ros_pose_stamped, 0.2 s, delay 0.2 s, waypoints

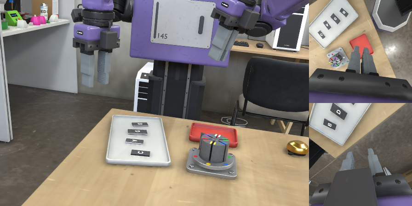R 545 -173 116, -1 -1 -100, 84 -54 0, 36. L 509 94 197, -10 -25 -96, -75 65 -9, 10. Camera 1304 23 331, -95 -7 -32, -10 99 9
right_pose: {position: {x: 0.5450, y: -0.1726, z: 0.1159}, orientation: {x: 0.877, y: 0.481, z: -0.006, w: 0.001}}
right_gripper: {position: 0.0358}
left_pose: {position: {x: 0.5093, y: 0.0943, z: 0.1970}, orientation: {x: 0.406, y: -0.904, z: 0.092, w: 0.098}}
left_gripper: {position: 0.0099}

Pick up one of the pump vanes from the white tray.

right_pose: {position: {x: 0.5962, y: -0.0905, z: 0.0721}, orientation: {x: 0.697, y: 0.717, z: 0.000, w: 0.000}}
left_pose: {position: {x: 0.5583, y: 0.0913, z: 0.1910}, orientation: {x: 0.638, y: -0.736, z: 0.108, w: 0.200}}
